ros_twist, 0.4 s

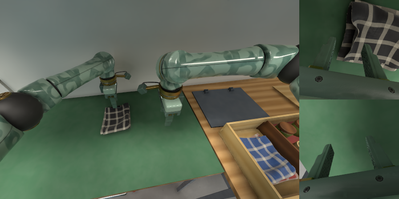R 435 -121 123, 0 0 -100, 100 -1 0, 57. L 614 88 49, -8 0 -100, -100 0 8, 46. Base. Head -10 46. Camera 180 -14 492, 68 -12 -72, -17 -98 0

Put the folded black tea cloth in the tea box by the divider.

right_twist: {linear: {x: 0.000, y: 0.000, z: 0.000}, angular: {x: 0.00, y: 0.00, z: 0.00}}
right_gripper: {position: 0.057}
left_twist: {linear: {x: -0.002, y: 0.010, z: 0.072}, angular: {x: -0.01, y: -0.15, z: 0.00}}
left_gripper: {position: 0.046}
cmd_vel: {linear: {x: 0.000, y: 0.000}, angular: {z: 0.000}}
head: {pan: 0.00, tilt: 0.00}
